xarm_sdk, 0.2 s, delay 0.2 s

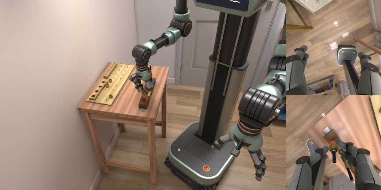R 346 -252 112, 0 -3 -100, -5 -100 3, 25, tips 0 -21 145, 12 21 147, -12 20 147. L 524 335 253, 0 0 -100, 0 -100 0, 126, tips 0 75 145, 12 -74 147, -12 -74 147. Base. Camera 972 410 850, -52 -56 -65, -69 72 -6
right.set_servo_cartesian([345.8, -252.5, 112.2, 178.1, -0.1, -3.1])
right.set_gripper_position(167)
right.move_thumb(0.0, -21.2, 145.4)
right.move_index(11.5, 20.9, 147.1)
right.move_middle(-11.5, 20.5, 146.5)
left.set_servo_cartesian([524.1, 335.2, 252.7, 179.9, 0.1, 0.0])
left.set_gripper_position(850)
left.move_thumb(0.0, 75.1, 145.4)
left.move_index(11.5, -74.1, 146.5)
left.move_middle(-11.5, -74.1, 146.5)
base.move(0.0, 0.0, 0.0)

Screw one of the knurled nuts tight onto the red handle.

right.set_servo_cartesian([344.9, -253.7, 111.9, 178.1, 0.1, 50.2])
right.move_thumb(0.0, -21.5, 145.3)
right.move_index(11.5, 20.5, 147.0)
right.move_middle(-11.5, 20.8, 146.5)
left.set_servo_cartesian([524.1, 335.0, 252.8, 179.9, 0.1, 0.0])
base.move(0.0, -0.1, 0.0)
